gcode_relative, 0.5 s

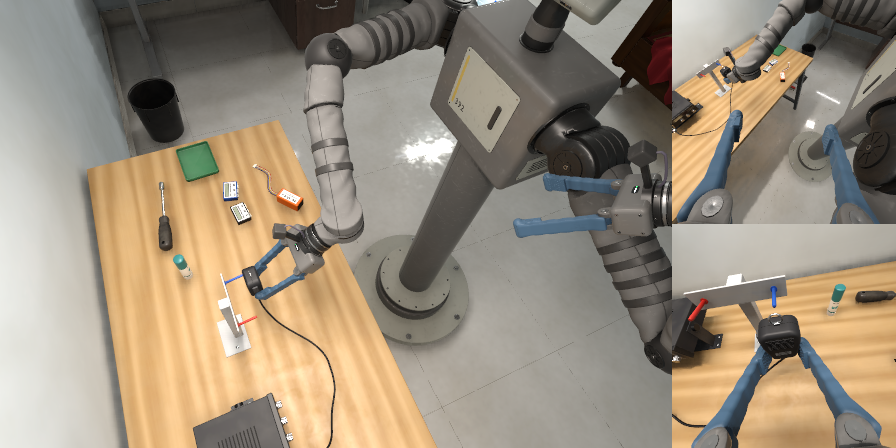R 679 109 132, 77 -2 -64, -2 -100 1, 41. L 217 292 434, 40 -64 -65, -89 -44 -11, 124. Camera 719 489 986, -26 -45 -85, -91 42 6

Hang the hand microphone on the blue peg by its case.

T1 G91 G1 X20.7 Y-0.6 Z-1.8 A0.0 B0.0 C0.0 S30.8
